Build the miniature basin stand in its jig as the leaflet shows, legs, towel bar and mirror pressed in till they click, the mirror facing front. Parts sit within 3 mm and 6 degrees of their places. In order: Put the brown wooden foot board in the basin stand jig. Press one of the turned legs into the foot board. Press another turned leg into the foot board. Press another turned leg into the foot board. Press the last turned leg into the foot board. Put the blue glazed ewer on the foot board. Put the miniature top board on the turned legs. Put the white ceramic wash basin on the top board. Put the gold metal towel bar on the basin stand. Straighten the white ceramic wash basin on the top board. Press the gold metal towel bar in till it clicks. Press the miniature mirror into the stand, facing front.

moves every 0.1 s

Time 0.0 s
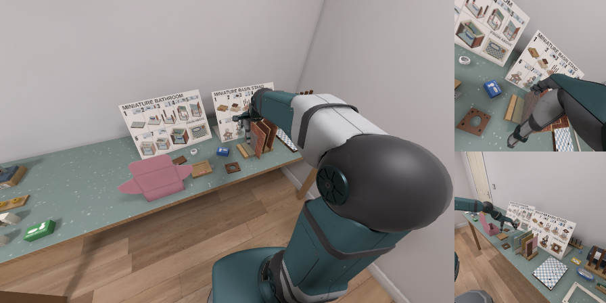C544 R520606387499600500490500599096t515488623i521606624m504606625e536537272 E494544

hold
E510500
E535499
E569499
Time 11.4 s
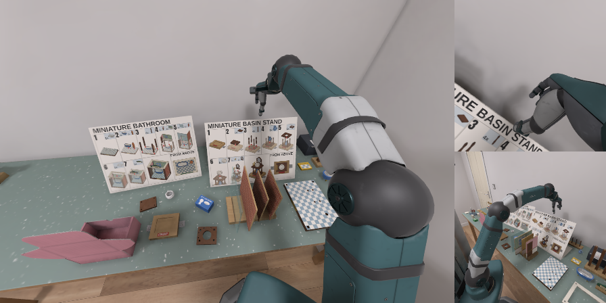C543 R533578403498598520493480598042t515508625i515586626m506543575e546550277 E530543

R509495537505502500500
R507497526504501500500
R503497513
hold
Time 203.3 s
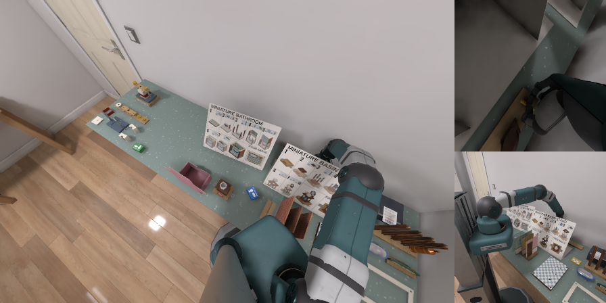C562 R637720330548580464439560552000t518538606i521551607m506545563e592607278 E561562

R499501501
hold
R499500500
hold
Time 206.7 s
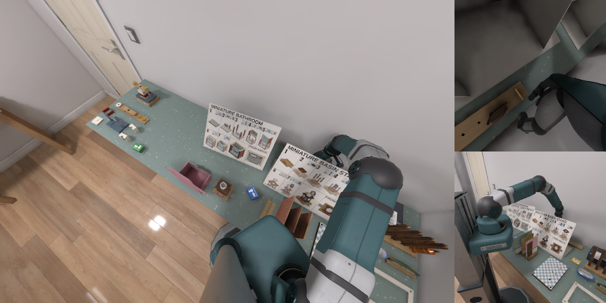C562 R639709334561578486429562533029t518518620i515581624m506543574e590594277 E561562

Rt500465507i500529504
Rt499478500
Rt498490498i501508498
Rt498496499
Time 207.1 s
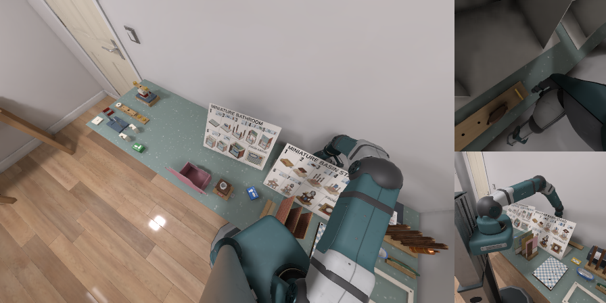C562 R639709334561578486429562533070t516489623i515604624m506543574e590594277 E561562

Ri500502499
Rt500515501i500486501
Rt500517502i500482502
Rt500515501i500485501
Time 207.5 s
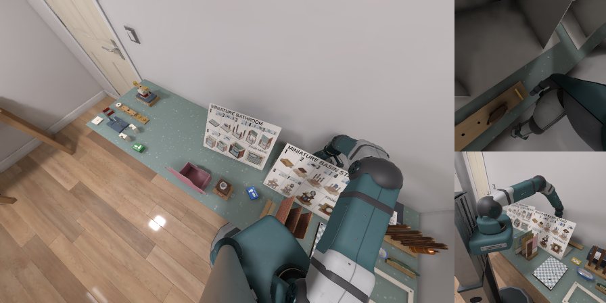C562 R639709334561578486429562533050t515502625i515590625m506543574e590594277 E561562

Rt500512500i500487500
Rt500512500i500488500
Rt500512500i500488500
Rt500511500i500488500
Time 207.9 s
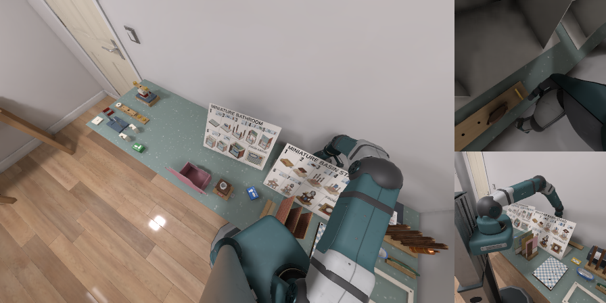C562 R639709334561578486429562533028t515516625i515575625m506543574e590594277 E561562

Rt500509500i500488500
Rt500509500i500488500
Rt500510500i500489500
Rt500511500i500494500
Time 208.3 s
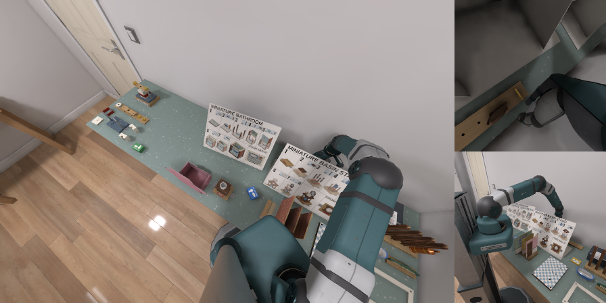C562 R639709334561578486429562533012t515526625i515562626m506543574e590594277 E561562

Rt500503499i500496499
Rt500502500i500499500
Rt500502499i501497499
Rt500506499i501495499m500500498
Rt500501500i500499500m500500501
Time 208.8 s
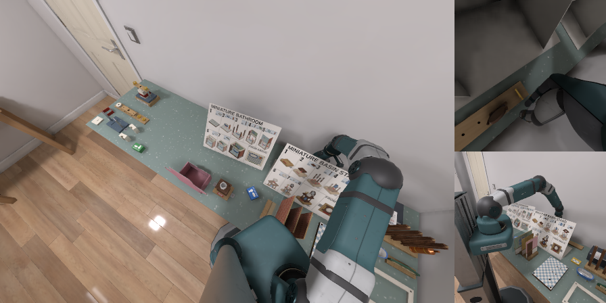C562 R639709334561578486429562533002t515533624i516556625m506543573e590594277 E561562

Rt500503499i500498499m500500499
Rt499500501i499503501m500500501
hold
Rt500500501
hold
R499501500500501500500
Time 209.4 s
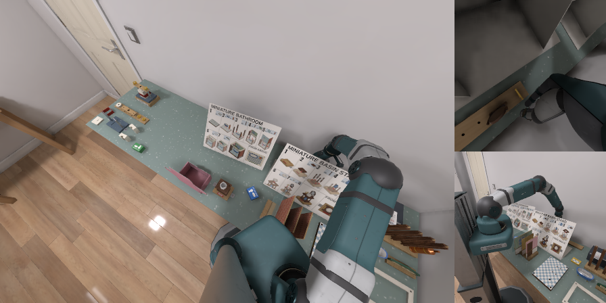C562 R639709334561578486429562534001t515535625i516558626m506543574e590594277 E561562

R496503499499504501500
R493504498499507502500
R491505498499508502500
R491506498498508502500
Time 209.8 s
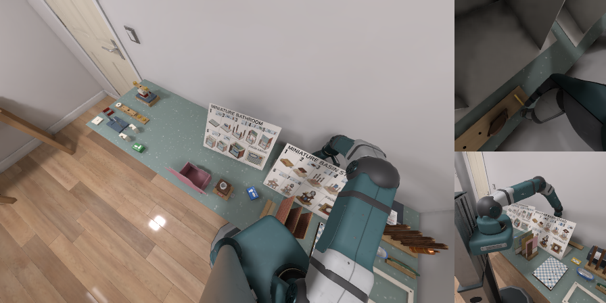C562 R636710333558579479431561539001t515535625i516558626m506543574e590595278 E561562

R492507498498508502500
R493508499498507502500
R495509498498506502500
R498509498498505501500
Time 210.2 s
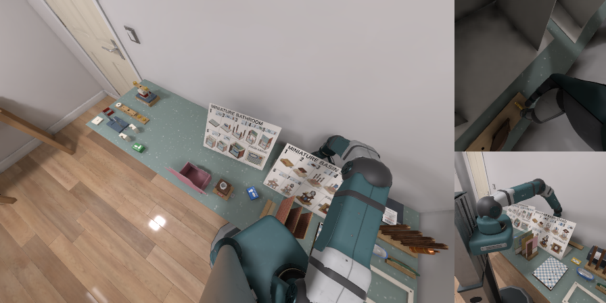C562 R633714332553580471433560544001t515535625i516558626m506543574e589599279 E561562

R501509497499503501500
R503509497499502500500
R504508497500502500500
R504506498
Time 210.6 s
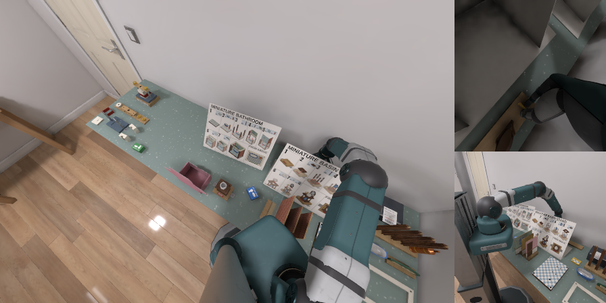C562 R634718331551580469435560546001t515535625i516558626m506543574e590603279 E561562

hold
hold
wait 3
Rt500506500i501494500
hold
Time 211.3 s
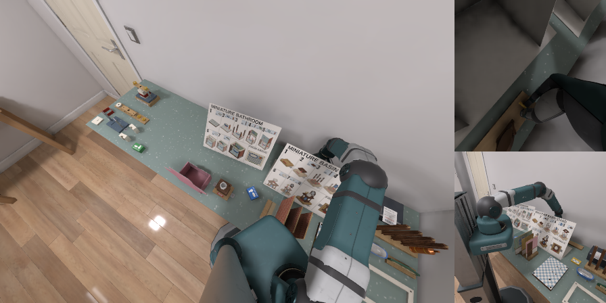C562 R634718331551580469435560546000t515536625i516558626m506543574e591603279 E561562

Rt500507499i501493499
Rt500504499
Rt501506498i501493498m500500497
hold
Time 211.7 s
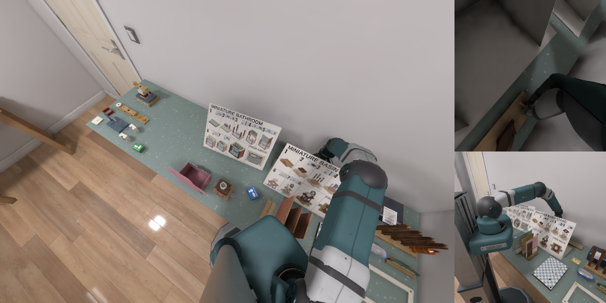C562 R634718331551580469435560546000t515540625i516554626m506543573e591603279 E561562

Rt500507498i501493498m500500497
Rm500500497
Rm500500497
hold
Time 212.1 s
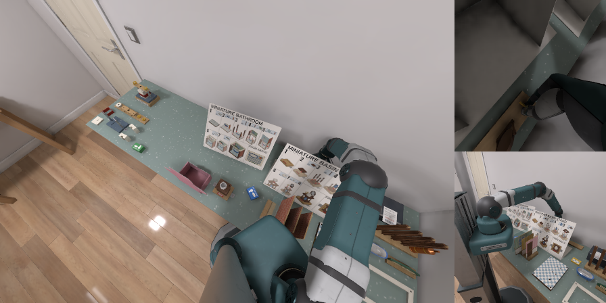C562 R634718331551580469435560546000t515540625i516553626m507544569e591603279 E561562

Rt501507498m500500498
R500499499
R500496500
R500493500
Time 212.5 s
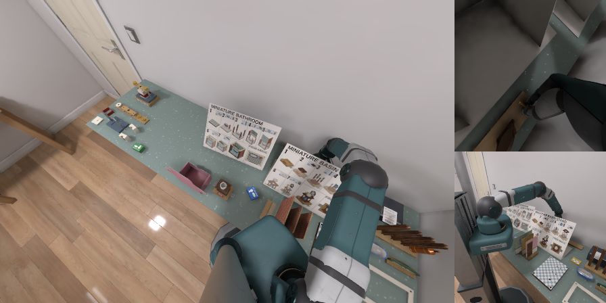C562 R634717330551580469435560546000t515540625i516553626m507544567e591603279 E561562

R500492500
R500492499
hold
hold
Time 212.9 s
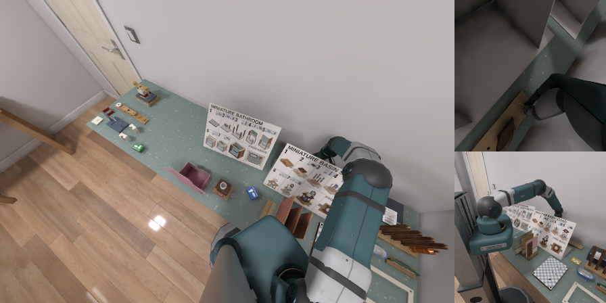C562 R634715330552580469435560546000t515540625i516553626m507544567e590600278 E561562

hold
hold
hold
R501496502501496500500
R503492505501493499500
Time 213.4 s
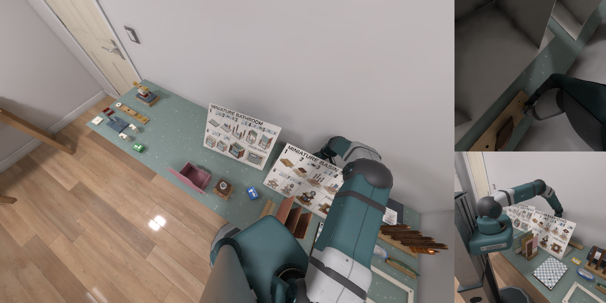C562 R635714331553580471433560544000t515540625i516553626m507544567e590600278 E561562

R503489506502491498500
R503489505502490498500
R503488505502490498500
R504485506502491498500
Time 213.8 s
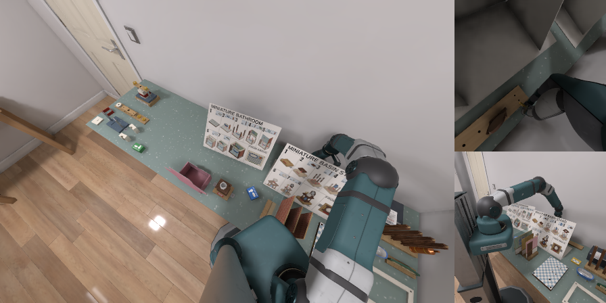C562 R637708334559579481430561536000t515540625i516553626m507544567e590596278 E561562

R504477506502490498500
R504467505501489498500
R503458504501492499500
R502453502500495499500
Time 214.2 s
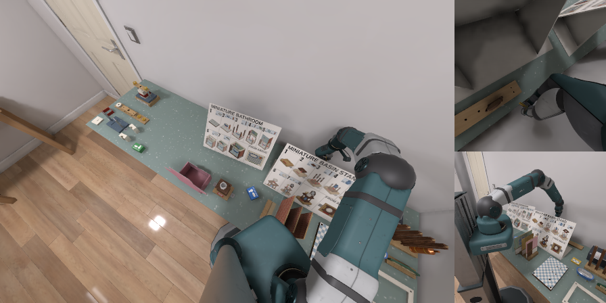C562 R638694336563577491427562528000t515540625i516553626m507544567e588587276 E561562

R500449501
R497447499500500500500
R489447497500502501500
R480450496500504501500
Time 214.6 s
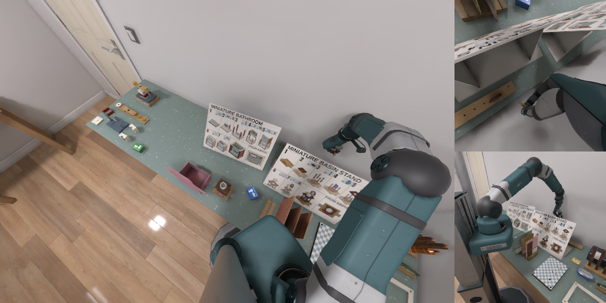C562 R635671336563577491427562528000t515540625i516553626m507544567e584572271 E561562

R469457494500505501500
R462463492500506501500
R458467491500507501500
R456470491500507502500
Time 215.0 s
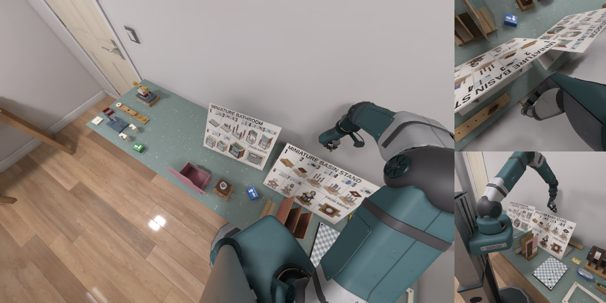C562 R619656332560579487429561535000t515540625i516553626m507544567e574557264 E561562

R453472491500507502500
R451475490501507502500
R450481490501507502500
R448487489500506502500
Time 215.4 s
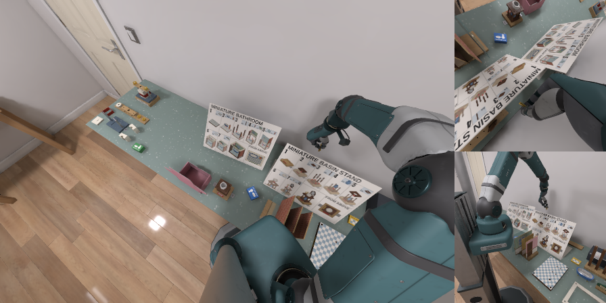C562 R598646328557580482431559543000t515540625i516553626m507544567e563547256 E561562

R446494489500505502500
R445501489500505502500
R447509489500505502500
R448515490500504502500
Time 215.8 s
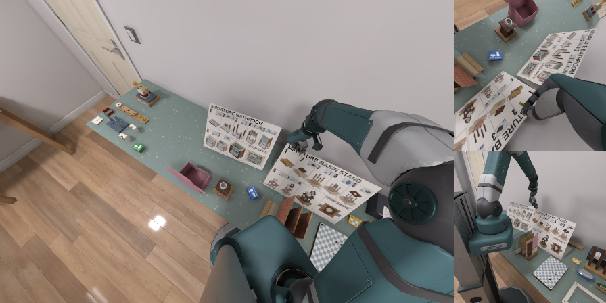C562 R576648323554582479433557547000t515540625i516553626m507544567e554541251 E561562

R449519490500503502500t502506498m500501499
R449522490500503502500
R449524490
R450524489500502502500
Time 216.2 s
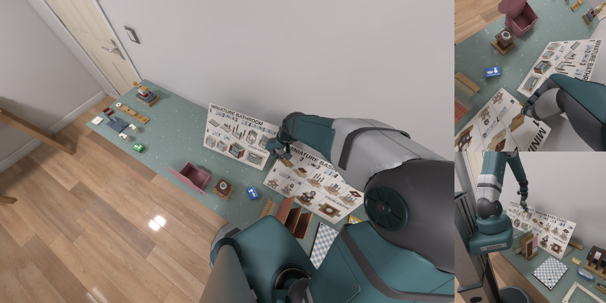C562 R557656320551583477433555549000t516540625i516553626m507545566e547541251 E561562

R450524489
R450524489501501502500
R450524490501501502500
R450524489500501502500
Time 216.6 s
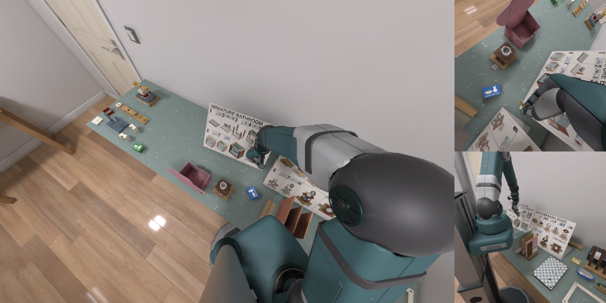C562 R534667315549584477433553551000t516540625i516553626m507545566e539543254 E561562

R450524490500501502500
R450524489500501502500
R450524489500501502500
R449524489500501502500
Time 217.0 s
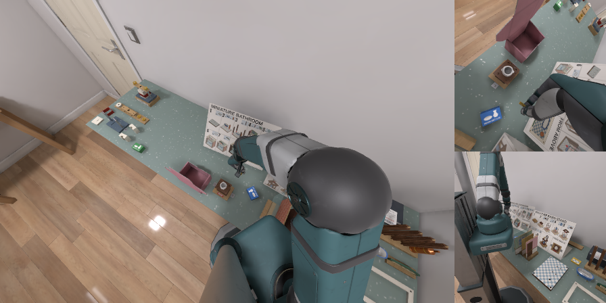C562 R513677311547585475432552552000t516540625i516553626m507545566e529548259 E561562

R450524489500502502500
R451524489500502502500
R452523490500502502500
R455522491
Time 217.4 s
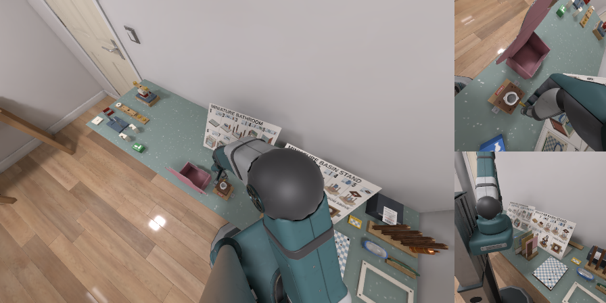C562 R493687306544586474432551553000t516540625i516553626m507545566e517554262 E561562

R467519493500501501500
R481516495500501501500
R491509498
R497503499
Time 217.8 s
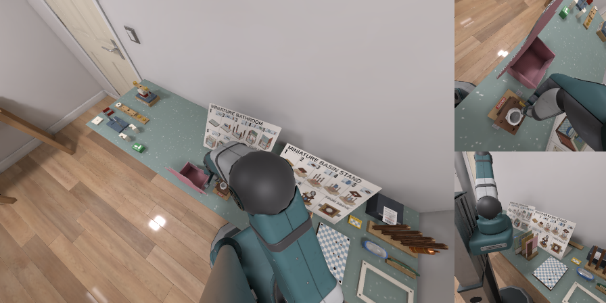C562 R486693305543586473432551553000t516540625i516553626m507545566e511560264 E561562

hold
hold
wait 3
R500504500501499501500
R501509500502497501500
